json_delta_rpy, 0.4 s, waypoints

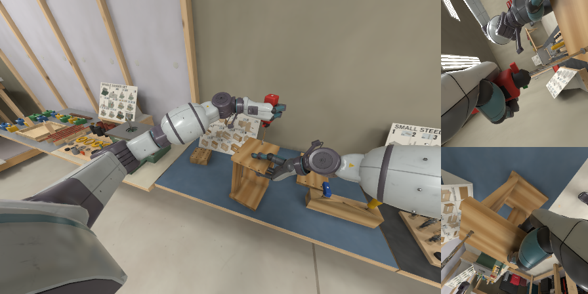R 667 179 1038, 2 100 1, 2 1 -100, 11, tips 23 40 153, 32 72 155, 7 72 154. L 834 152 1215, 87 -48 -2, 48 87 -13, 0, tips 13 -57 140, 27 -38 131, 8 -44 97. Base. Head 33 36. Camera 192 47 1450, 68 44 -59, 54 -84 0

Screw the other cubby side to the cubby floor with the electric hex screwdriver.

{"right": {"position": {"x": 0.4, "y": -0.8, "z": -0.4}, "rotation": {"roll": 0.2, "pitch": -0.1, "yaw": 0.0}, "grip": 0.00, "thumb": {"thumb_x": 5.7, "thumb_y": 38.8, "thumb_z": -17.7}, "index": {"index_x": -3.2, "index_y": -28.7, "index_z": -13.2}, "middle": {"middle_x": 0.1, "middle_y": -13.5, "middle_z": -6.2}}, "left": {"position": {"x": -0.1, "y": -0.2, "z": -6.4}, "rotation": {"roll": 0.4, "pitch": -0.3, "yaw": -1.2}, "thumb": {"thumb_x": 4.7, "thumb_y": -18.4, "thumb_z": -7.7}, "index": {"index_x": -0.6, "index_y": 3.5, "index_z": -3.1}, "middle": {"middle_x": 0.8, "middle_y": 5.4, "middle_z": -4.5}}, "base": {"forward": 0.3, "left": 0.4, "turn_left": 0.0}, "head": {"pan": -0.1, "tilt": 0.0}}
